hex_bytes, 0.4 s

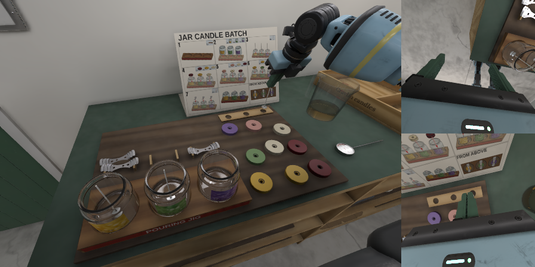R 246 265 550, -12 90 41, 96 0 27, 1. L -366 214 96, -1 100 0, 96 1 27, 98. Base. Head -16 42. Camera 405, 0 68 74, 100 0 0

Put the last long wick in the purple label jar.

6114C754C800800800FFF8008008008008008001B1800800800800800
